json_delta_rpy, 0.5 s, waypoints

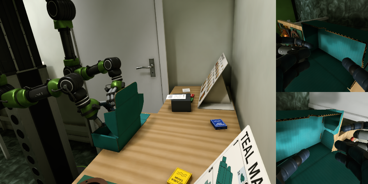R 455 -20 916, 24 71 -66, -18 70 69, 44, tips 0 -31 146, 12 30 147, -12 30 147. L 439 66 931, 18 -73 -66, 15 68 -72, 56, tips 0 44 145, 12 -28 147, -12 -28 146. Base. Camera 894 -592 1247, -41 86 -31, 91 39 -13

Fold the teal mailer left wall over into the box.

{"right": {"position": {"x": 16.1, "y": 12.5, "z": -84.4}, "rotation": {"roll": -12.7, "pitch": 0.4, "yaw": -3.6}, "grip": 0.24, "thumb": {"thumb_x": 0.0, "thumb_y": 7.9, "thumb_z": -0.2}, "index": {"index_x": 0.0, "index_y": -7.0, "index_z": -0.2}, "middle": {"middle_x": 0.0, "middle_y": -7.0, "middle_z": -0.2}}, "left": {"position": {"x": -45.2, "y": 79.9, "z": -23.3}, "rotation": {"roll": -23.9, "pitch": 2.8, "yaw": 2.5}, "grip": 0.48, "thumb": {"thumb_x": 0.0, "thumb_y": -2.4, "thumb_z": 0.2}, "index": {"index_x": 0.0, "index_y": -9.0, "index_z": 0.0}, "middle": {"middle_x": 0.0, "middle_y": -9.0, "middle_z": 0.0}}, "base": {"forward": 0.1, "left": 0.0, "turn_left": 0.0}}
